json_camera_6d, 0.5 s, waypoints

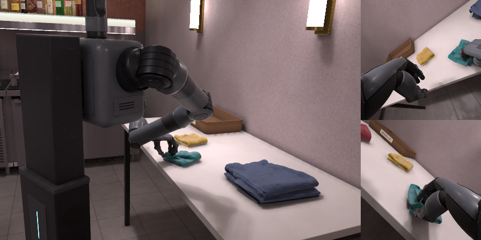R -63 153 1510, 22 89 40, 80 -40 44, 22, tips 17 27 124, 25 66 125, 6 66 124, -14 66 121. L -215 -33 1595, -5 97 25, -82 11 -56, 26, tips 17 -26 124, 25 -68 125, 6 -68 125, -14 -68 121. Base. Camera 1367, 4 -97 -25
{"right": {"position": [-0.063, 0.153, 1.510], "rotation": [-0.554, -0.228, 0.801, 0.803, -0.400, 0.442], "gripper": 0.022, "thumb": [0.017, 0.027, 0.124], "index": [0.025, 0.066, 0.125], "middle": [0.006, 0.066, 0.124], "ring": [-0.014, 0.066, 0.121]}, "left": {"position": [-0.215, -0.033, 1.595], "rotation": [0.572, 0.231, -0.787, -0.819, 0.108, -0.564], "gripper": 0.026, "thumb": [0.017, -0.026, 0.124], "index": [0.025, -0.068, 0.125], "middle": [0.006, -0.068, 0.125], "ring": [-0.014, -0.068, 0.121]}, "base": [0.000, 0.000, 0.000]}

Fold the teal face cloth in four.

{"right": {"position": [-0.058, 0.119, 1.498], "rotation": [-0.637, -0.214, 0.740, 0.761, -0.328, 0.560], "gripper": 0.026, "thumb": [0.017, 0.025, 0.123], "index": [0.025, 0.068, 0.125], "middle": [0.006, 0.068, 0.124], "ring": [-0.014, 0.068, 0.121]}, "left": {"position": [-0.215, -0.033, 1.595], "rotation": [0.572, 0.231, -0.787, -0.819, 0.108, -0.564], "gripper": 0.025, "thumb": [0.017, -0.026, 0.124], "index": [0.025, -0.068, 0.125], "middle": [0.006, -0.068, 0.125], "ring": [-0.014, -0.068, 0.121]}, "base": [0.000, 0.000, 0.000]}
